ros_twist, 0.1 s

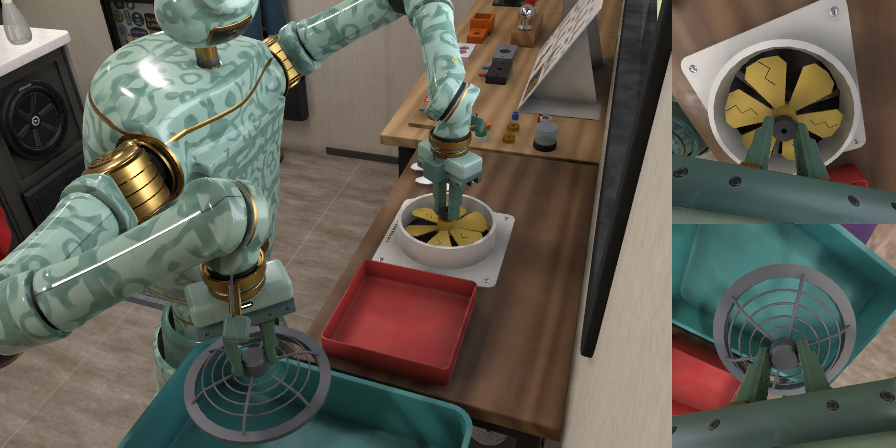R 401 -411 152, 1 0 -100, -72 -70 0, 31. L 514 76 72, 0 0 -100, 85 -53 0, 24. Base. Camera 725 -830 714, -35 73 -58, 92 39 -7

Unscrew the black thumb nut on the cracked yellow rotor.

right_twist: {linear: {x: 0.000, y: 0.000, z: 0.000}, angular: {x: 0.00, y: 0.00, z: 0.00}}
right_gripper: {position: 0.000}
left_twist: {linear: {x: 0.000, y: 0.000, z: 0.000}, angular: {x: -0.02, y: 0.01, z: 1.58}}
left_gripper: {position: 0.000}
cmd_vel: {linear: {x: 0.000, y: 0.000}, angular: {z: 0.00}}
